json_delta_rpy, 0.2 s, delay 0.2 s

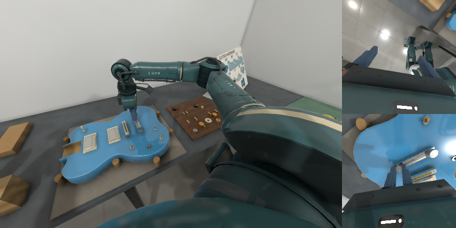R 503 -218 69, 0 1 -100, -87 50 0, 16. L 280 369 339, 0 0 -100, 0 -100 0, 110. Base. Head -43 39. Camera 92 -59 412, 56 -53 -63, -69 -73 0

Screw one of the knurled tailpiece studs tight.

{"right": {"rotation": {"roll": 0.2, "pitch": 0.4, "yaw": -25.4}, "grip": 0.00}}
